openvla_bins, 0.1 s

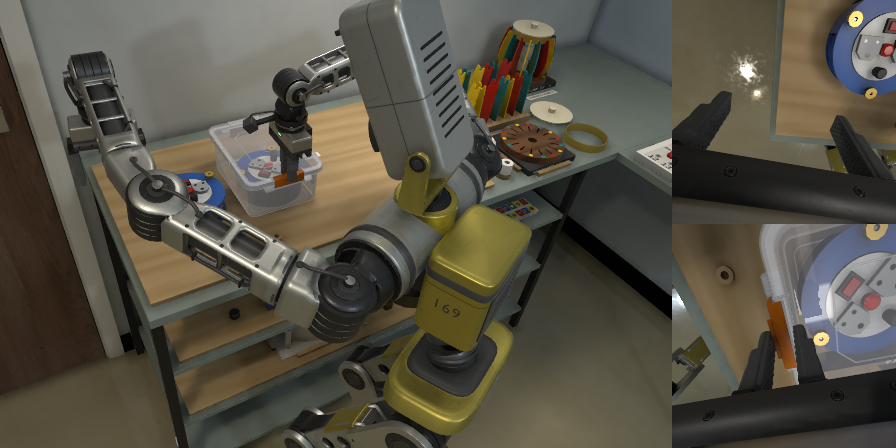R -104 -114 1252, -8 73 67, -50 -62 61, 20. L -422 -97 1076, -8 74 67, 92 -20 33, 100. Base. Camera 1705, 7 -74 -66

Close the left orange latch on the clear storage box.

130 131 125 128 128 128 0 128 128 128 128 128 128 233 128 128 128
